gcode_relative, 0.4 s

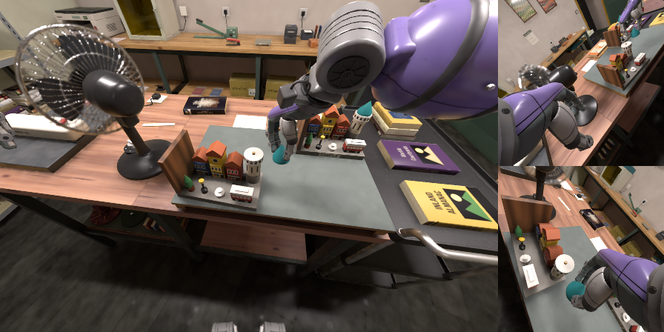R 425 -76 197, -17 -8 -98, 90 40 -19, 27, tips 15 25 124, 23 66 125, 6 68 126, -10 44 56. L 330 430 285, 0 1 -100, -88 48 0, 51, tips 15 -14 124, 24 -79 126, 6 -80 125, -10 -40 66. Base. Head 0 49. Camera 141 0 466, 66 0 -75, 0 -100 0

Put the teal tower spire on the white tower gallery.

T1 G91 G1 X19.1 Y53.1 Z1.1 A0.3 B-0.2 C-4.4 S12.5
